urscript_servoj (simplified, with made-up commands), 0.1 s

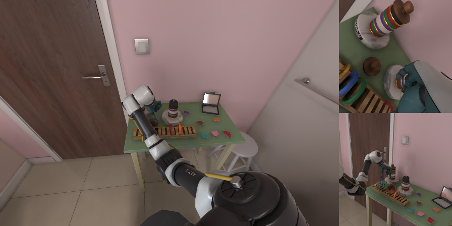R joints 41 9 85 -23 -100 15, 547 -384 146, -27 -22 -94, 82 -56 -10, 56, tips 15 -1 125, 15 95 125, 6 44 74, -10 40 66, -21 39 60. Torso joints 302. Head -41 38. Camera 91 -61 650, 55 -52 -66, -66 -75 4
servoj([0.7083, 0.1514, 1.4815, -0.4031, -1.7497, 0.2568])
rq_move(107)
set_thumb([0.015, -0.001, 0.125])
set_index([0.015, 0.095, 0.125])
set_middle([0.006, 0.044, 0.074])
set_ring([-0.010, 0.040, 0.066])
set_little([-0.021, 0.039, 0.060])
set_torso([0.302])
set_head([-0.7217, 0.6616])

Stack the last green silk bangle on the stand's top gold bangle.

servoj([0.7122, 0.0154, 1.3576, -0.6691, -1.7018, 0.2215])
rq_move(106)
set_index([0.015, 0.096, 0.125])
